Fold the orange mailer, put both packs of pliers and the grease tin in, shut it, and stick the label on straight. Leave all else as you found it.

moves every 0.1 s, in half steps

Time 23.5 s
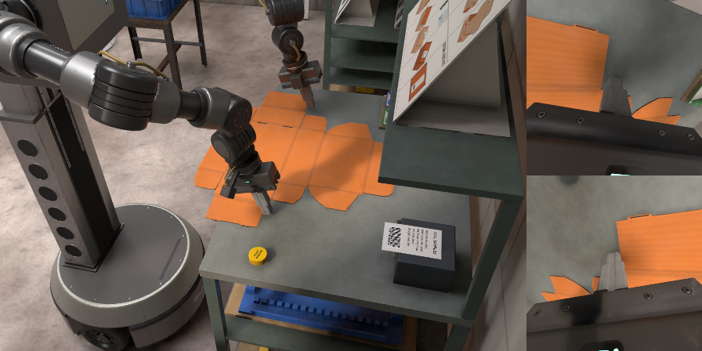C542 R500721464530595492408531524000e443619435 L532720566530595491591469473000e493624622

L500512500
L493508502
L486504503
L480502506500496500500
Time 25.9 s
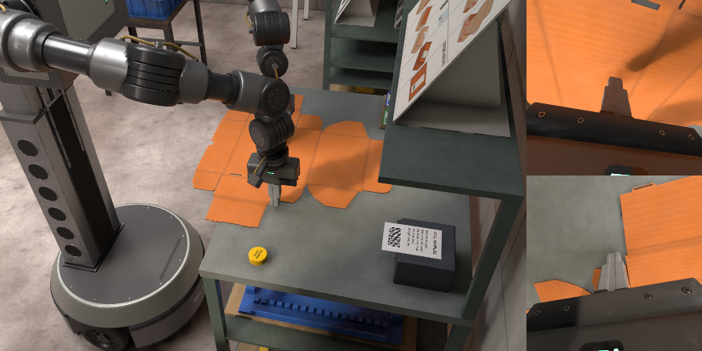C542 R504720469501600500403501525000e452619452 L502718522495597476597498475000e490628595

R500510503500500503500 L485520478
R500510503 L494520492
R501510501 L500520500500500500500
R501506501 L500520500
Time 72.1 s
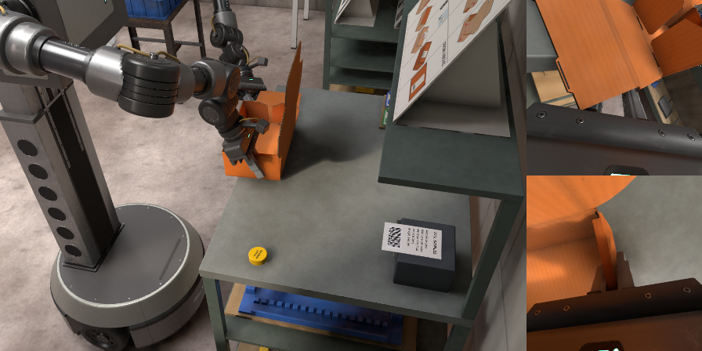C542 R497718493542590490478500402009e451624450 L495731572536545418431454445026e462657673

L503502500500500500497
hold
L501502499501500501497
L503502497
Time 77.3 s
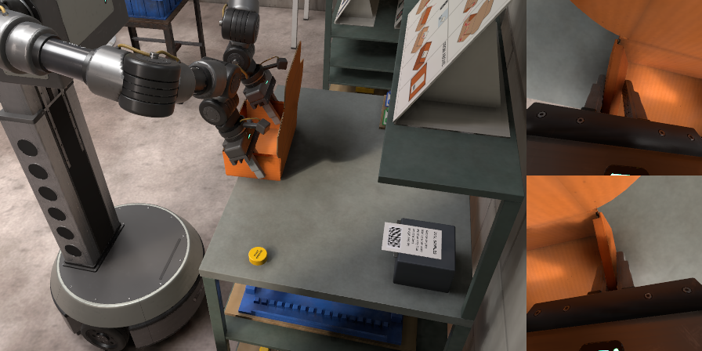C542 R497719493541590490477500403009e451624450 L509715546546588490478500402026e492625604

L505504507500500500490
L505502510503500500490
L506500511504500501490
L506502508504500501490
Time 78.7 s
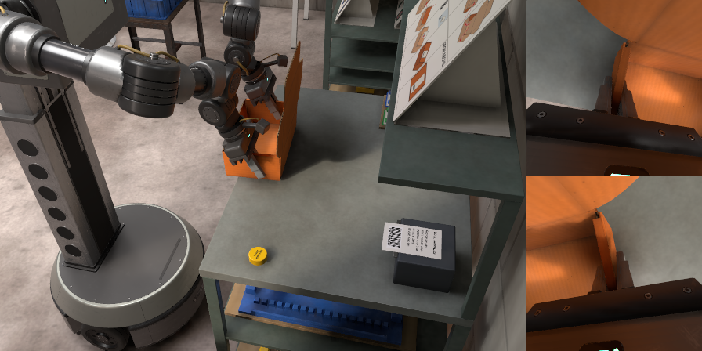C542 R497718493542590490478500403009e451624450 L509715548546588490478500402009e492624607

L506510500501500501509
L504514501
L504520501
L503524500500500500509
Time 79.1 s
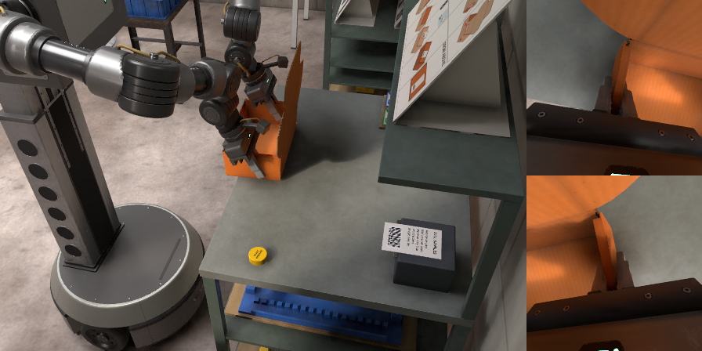C542 R497719493542590490478500403009e451624450 L510716548546588490478500402010e492625607

L503526500
L503524500
L503526500
L506528500
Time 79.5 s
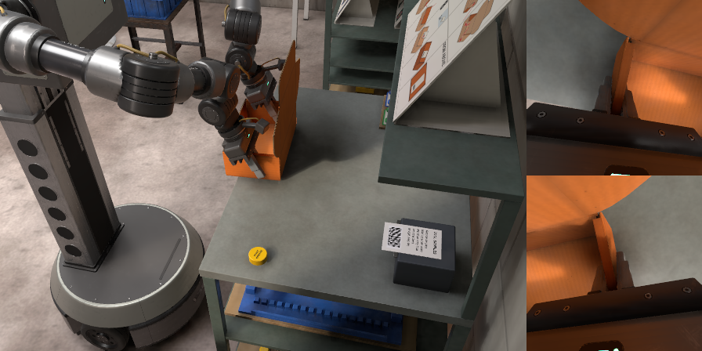C542 R497718493543590490478500403009e451624450 L509718548544589490478500402010e492627607

hold
L508524500
L508524500
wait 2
R506522497498500493509 L508522500
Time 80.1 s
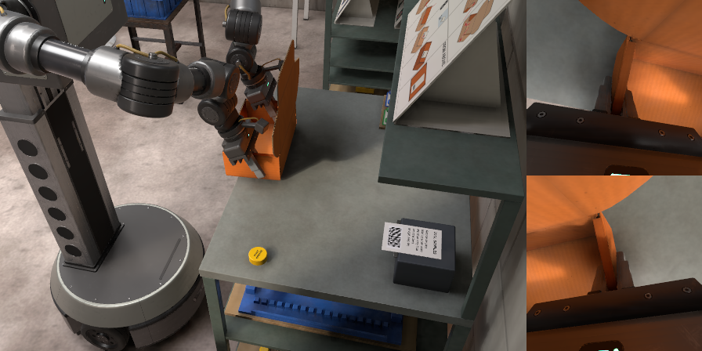C542 R497718493543590490477500403009e451624450 L509718548543590490478500402010e492627607

R506520497 L508520500
R506516497 L508516500
R507512498500500494509 L508512500
R507510498 L510510498
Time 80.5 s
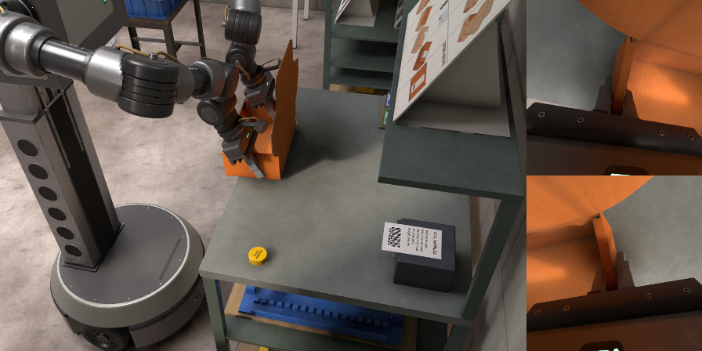C542 R497718493543590490477500403009e451624450 L509718548544589490478500402010e492627607

R507508498 L510508498
hold
hold
B504500500
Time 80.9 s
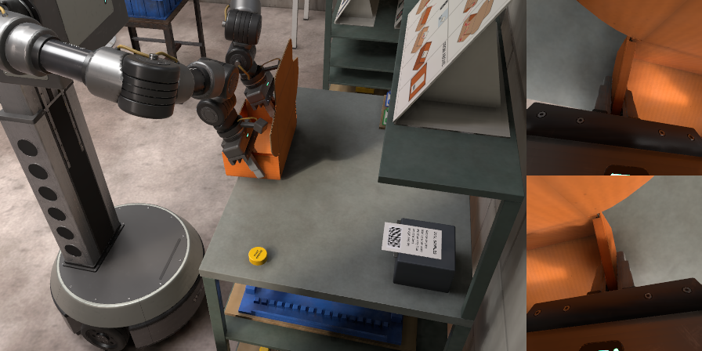C542 R497718493544589490477500403009e451624450 L509718548544589490478500403010e492627607

B516500500
R508510497 L508510500500498497500 B532500500
B544500500
B551500500
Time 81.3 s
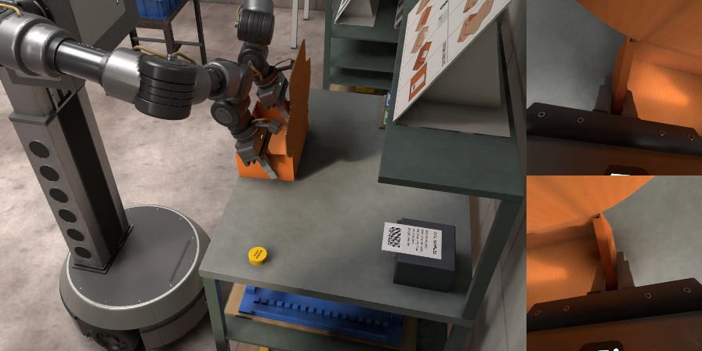C542 R508718490544589490477500403010e462624446 L520718545544589490478500402010e504627604

B549500500
B543500500
R504510498497500494500 B528500501
B512500501
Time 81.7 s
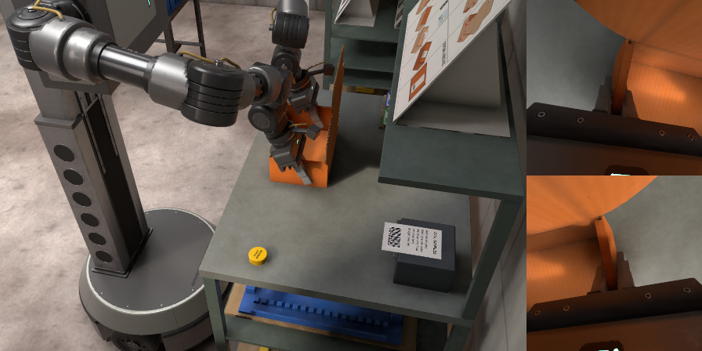C542 R527718486543590490478500403009e480623442 L539718541543590490478500402010e521626600

R501510499
hold
hold
hold
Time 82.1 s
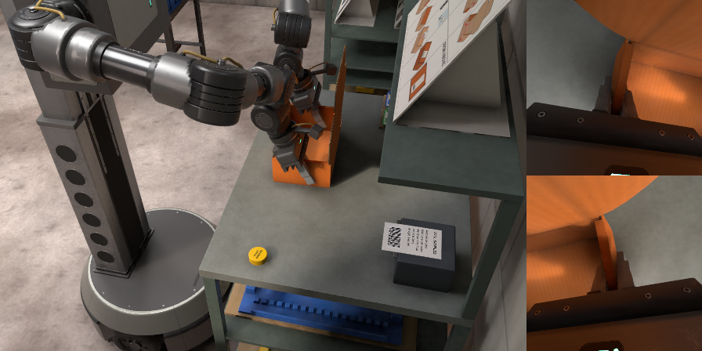C542 R527718486543590490478500402009e481624442 L539718541544589490478500402010e522626600

R503500500500500500490 L503500500500500500490
hold
R501498496 L501498496
R498498490 L498498490
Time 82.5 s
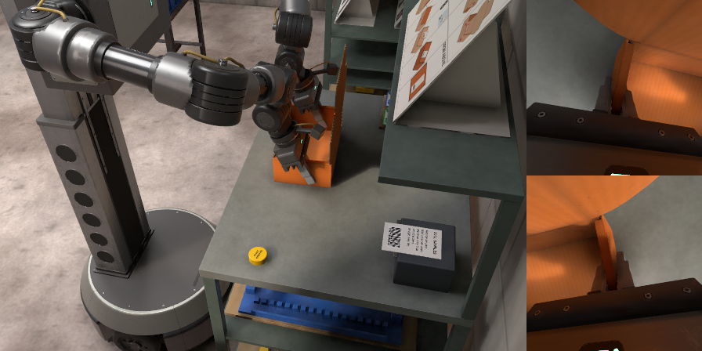C542 R527718485543590490478500403009e480623442 L540718540543590490478500402009e522626600

R495498479 L495498479
R493500469 L492500468
R492500465 L492500465
R493500469500500500524 L493500469500500500524
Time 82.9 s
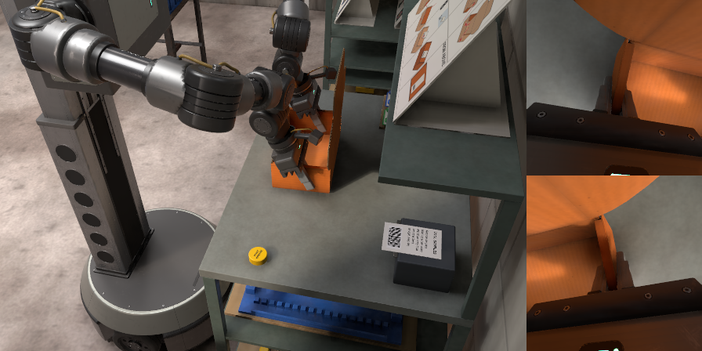C542 R526718480543590490478500403009e478623437 L538717535544589490478500402009e521627594

R495500482 L495500482
R498500493 L497500492
hold
R500498500 L499498501
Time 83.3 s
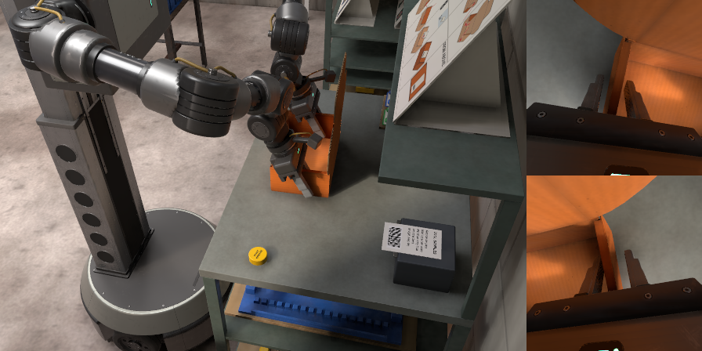C542 R526717477543590490478500403033e476623434 L538717532544589490478500402033e520627591

R494488500 L494490503
R487476502 L487478502
R476458505 L478458504e503462494
R466442507 L468438508e504428487
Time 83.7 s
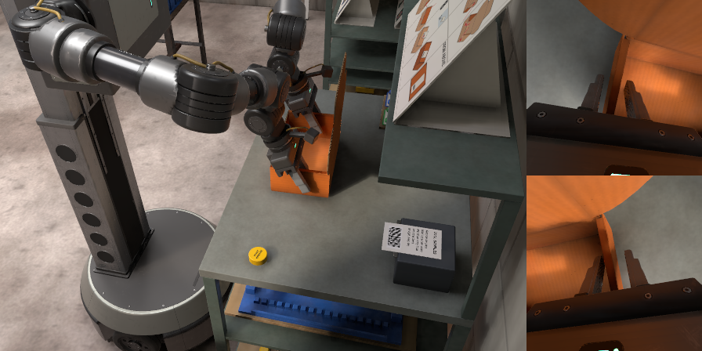C542 R523712478543590490478500402033e476619433 L535712532544589490478500402033e521623591

R459434500 L462428514e498402482
R454436491500500500535 L460428526501500499500e494402486
R452452472 L464438543500500497500e493412505
R450474448 L471452561500500497540e494424521
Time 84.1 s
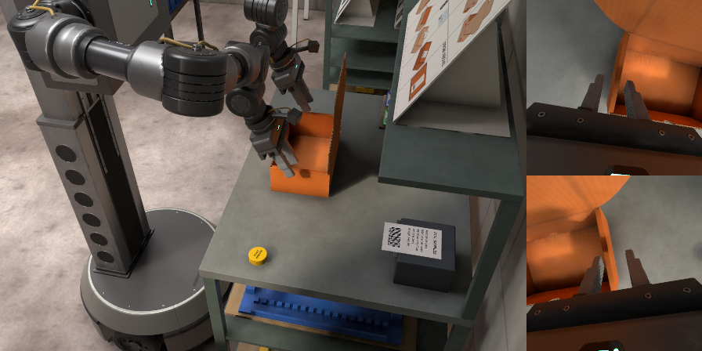C542 R514699475544589490478500402043e473609429 L527698538545589489478500403033e520603590

R446494426500500503500 L490470578500500497540e499446548
R445504412 L512488587500500497540e506476579
R445508406500500503500 L536504585500500497532
R445510406500500503500 L556512578
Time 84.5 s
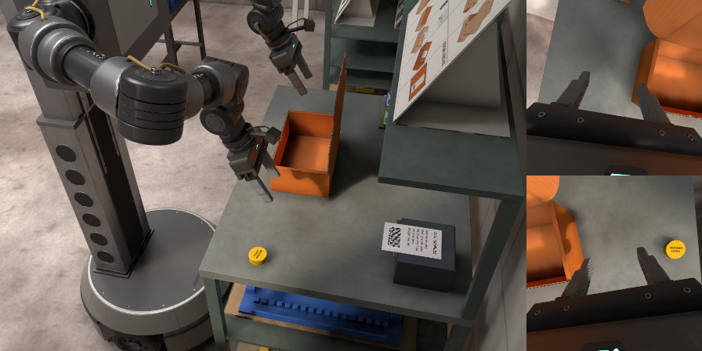C542 R502699457543590491478500402068e457609411 L529694555548587489478500403080e521597605

R445510406500500503500 L572518561501502499500
R445510409e387514428 L582520541
R453514416e394512443 L591522516499502499500
R465520429501500501500 L599522496499502499500
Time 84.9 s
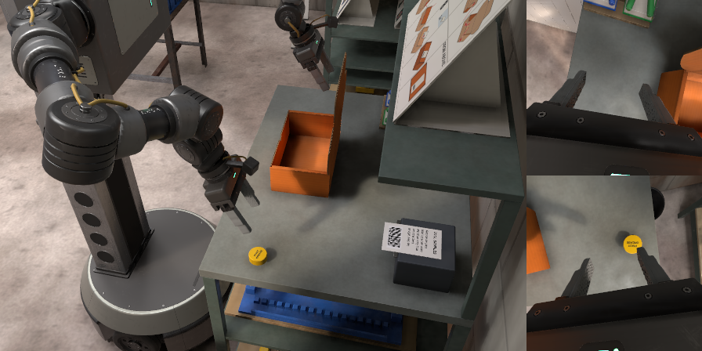C542 R490701438542590491478500402068e433612396 L546698564548587488476500403083e521603623

R483524454 L604526487500502500500e503524497
R498526476 L607524482500504500500
R502518491 L602524475
L592520468499502499500
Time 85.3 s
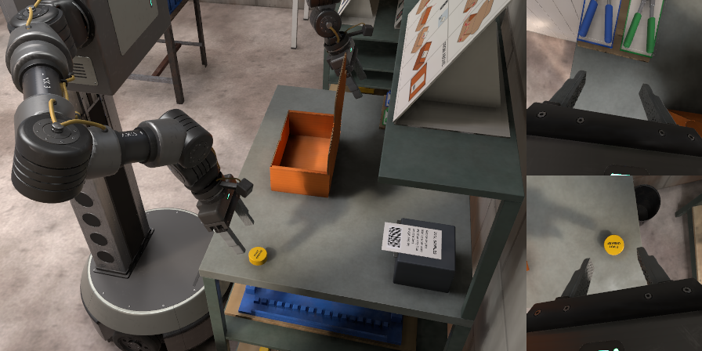C542 R488706431541591491478500402068e426616393 L569704561547587488474501403083e522609620

L574514452499502499500
R500500500 L561510437
L548508436
L538512448
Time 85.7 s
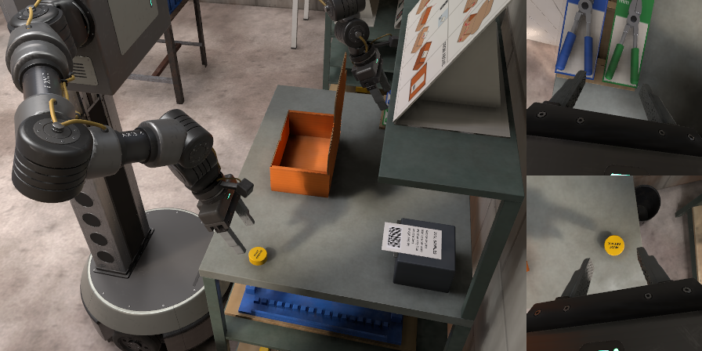C542 R489706431541591491478500402068e426616393 L583706550547587487474500404083e523615605

L528512466
L519510485
L511504497
hold
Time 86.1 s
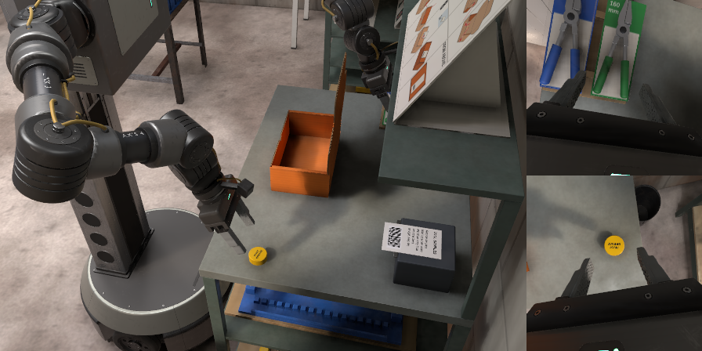C542 R489706431541591491478500402068e426616393 L588708546548587487474500404083e522618599

L499500499
hold
hold
hold
R497498500
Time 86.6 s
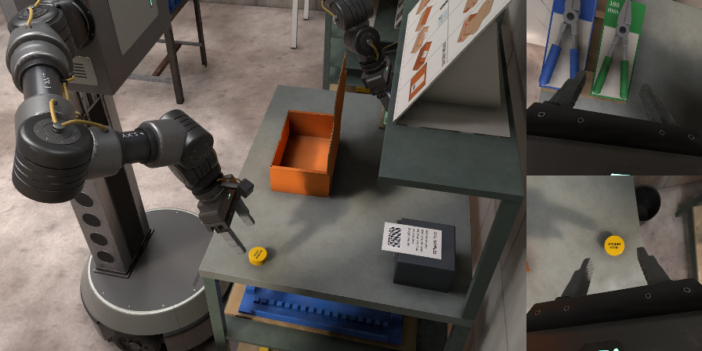C542 R489706431541591491478500402068e426616393 L588708546548587487474500404083e522618599

R496496499
hold
hold
hold
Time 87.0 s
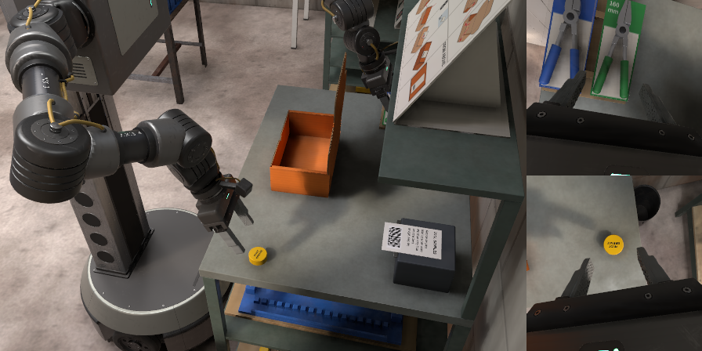C542 R488706431541591491478500402068e425616393 L588708546548587487474500404083e522618599

L513504495
L528510490
L539518487500498500500
R500500500 L545520484
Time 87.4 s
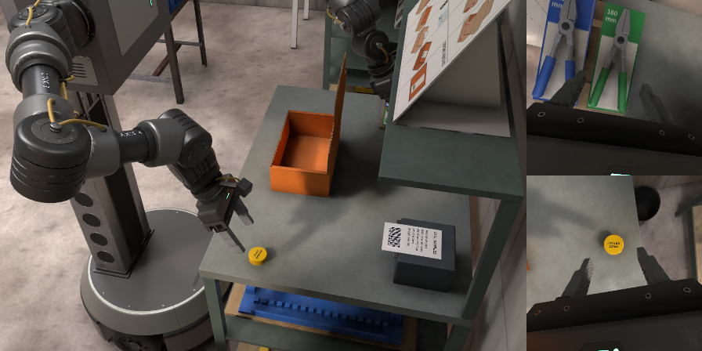C542 R488706431541591491478500402068e425616393 L594711544548587487474500403083e521622593

L543520486
L538518489
L531518493
L525516496e463558428
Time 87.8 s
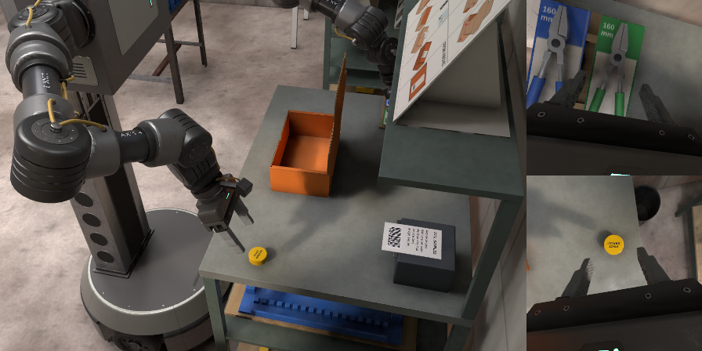C542 R488706431541591491478500402068e425615393 L602715542547587487474500403083e516633578

L517508496e468546449
L508500494500500497477
L503500500
L502500504e502500504
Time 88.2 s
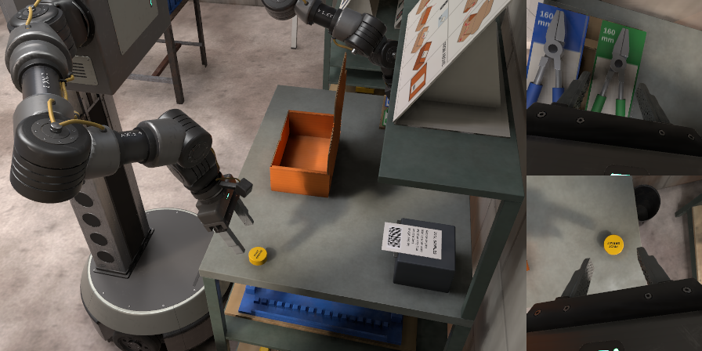C542 R488706431541591491478500402068e425615393 L603716541548587487474500403072e512639571

L502500504e503498506
L502500504e504496504
Le502498504
Le501500501
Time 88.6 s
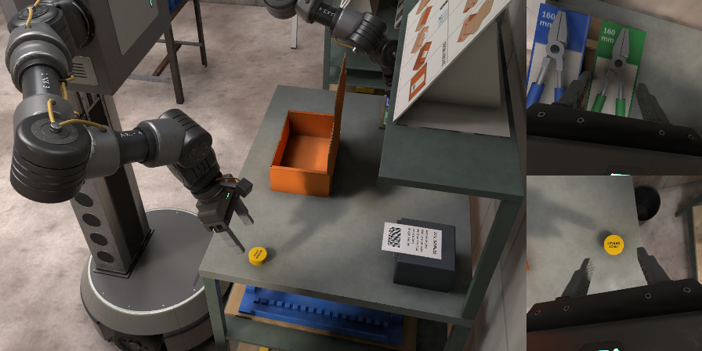C542 R488706431541591491478500402068e425615393 L603716541548587487474500403071e513638572

L501500501e501500501
hold
L501500501500500500500
hold
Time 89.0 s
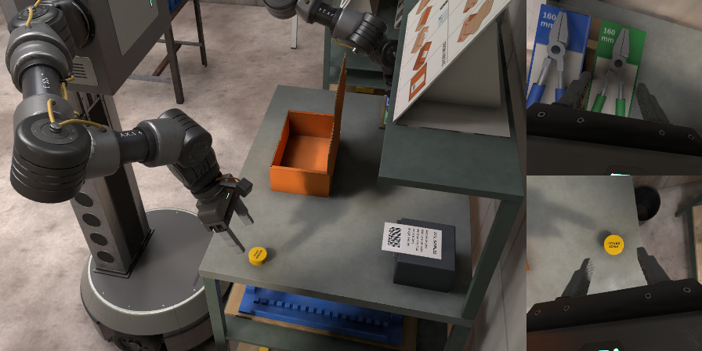C542 R488706431541591491478500402068e425616393 L604716542548587487474500403071e513638572

hold
L497496500
L494490503
L483480509
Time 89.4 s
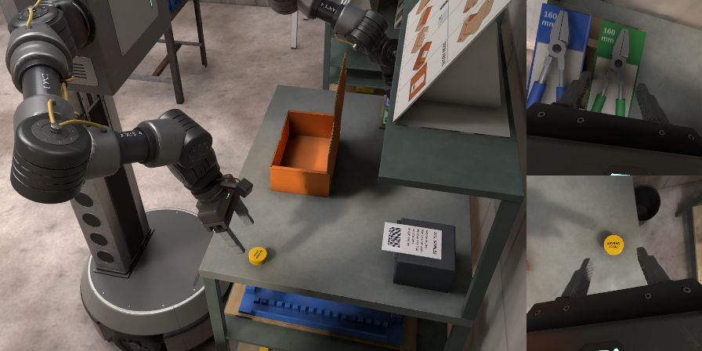C542 R488706431541591491478500402068e425616393 L603715542548587488475500403071e514636575

L472468515
L459466536499500501500e537440610
L446472559499498501500
L432476565500498500500
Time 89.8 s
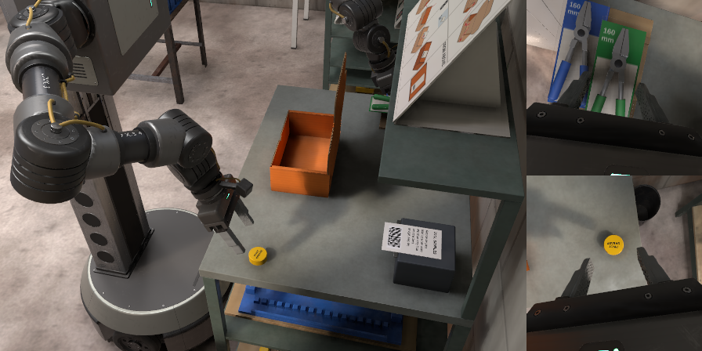C542 R488706431541591491478500402068e425615393 L593709551549586488476500403071e522623598

L417482560
L404484548500498503500
L397484535
L391484527
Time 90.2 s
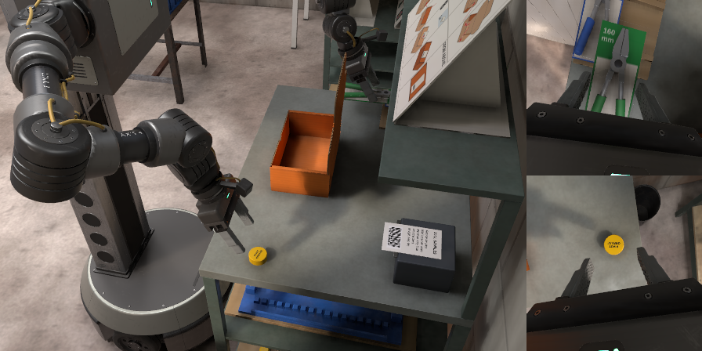C542 R488706431541591491478500402068e425616392 L573705560549587488477500403071e522616618

L392482526e493474546
L391484527500498500500
L392484526
L397486520500506503500
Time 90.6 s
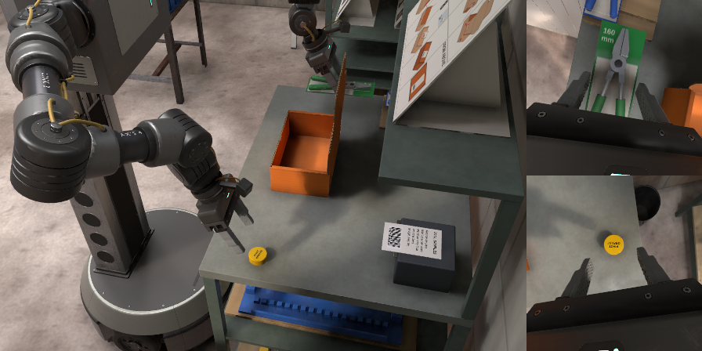C542 R488706431541591491478500402068e425615393 L550701565549586488476500403071e521611627

L409484514500516503500
L421484503501528501500
L435486494501542501500e492492536
L448486482501556501500e485500552
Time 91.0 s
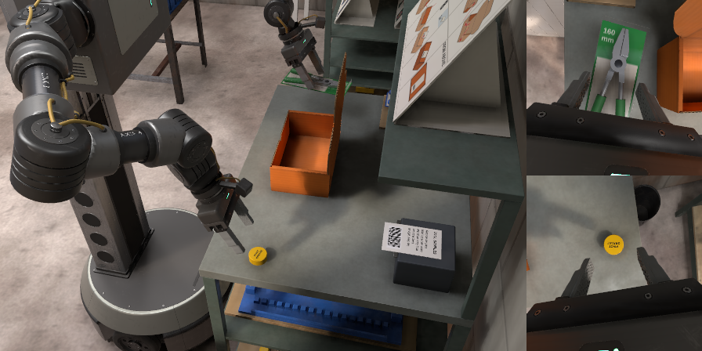C542 R488706431541591491478500402068e425615393 L534697565544587477453500412071e519609633

L459484473500566503500e483508560
L466486460500570503500e485510546
L472488445499570501500e492504520
L476494423499566501500
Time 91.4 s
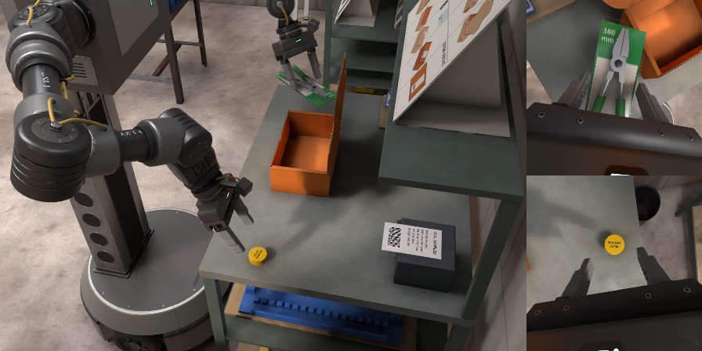C542 R488706431541591491478500402068e425616393 L527695555527587458416500446071e517610641

L481496406500562500500
L482498393500560500500
L484500390499560501500
L486500392497556500500
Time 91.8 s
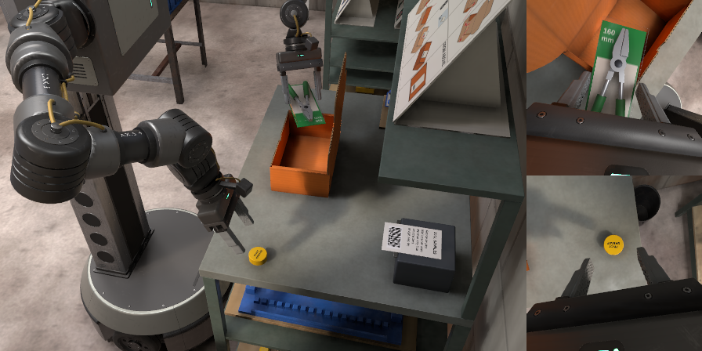C542 R488706431541591491478500402068e425616393 L524695532505587451401500488071e521612627

L489502391499552499500e514500399
L491506394500544500500e508498391
L496512401503534500500e501504390
L501526425507522498500e496510404
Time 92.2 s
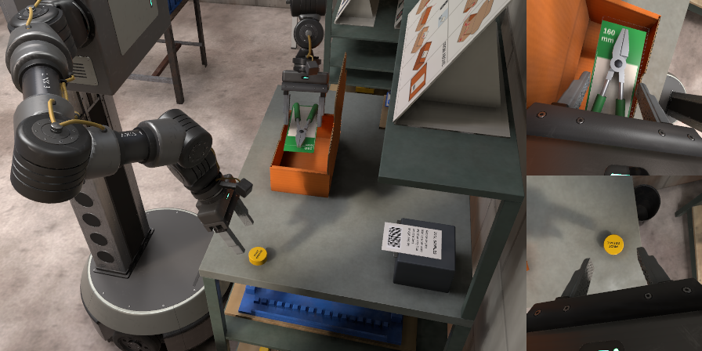C542 R488706431541591491478500402068e425616393 L523697510490588453402499519071e523613604

L504540452511512497500e492512417
L503556481514506497500e492518435
L504562496515502495500
L501564501515500495500
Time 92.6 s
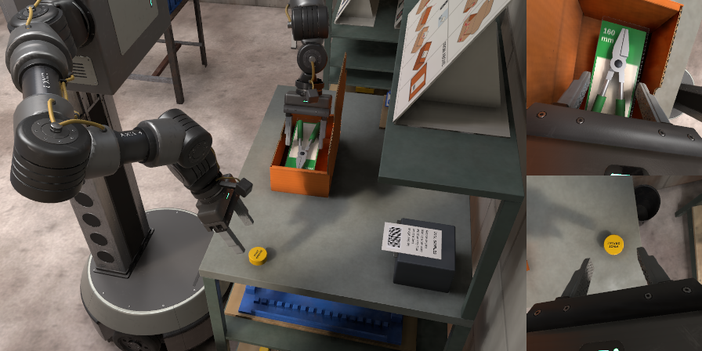C542 R488706431541591491478500402068e425615393 L523709506491592463403500523071e521617588

L501552501511498497500
L499542501507498498500
L500532503
L499524504
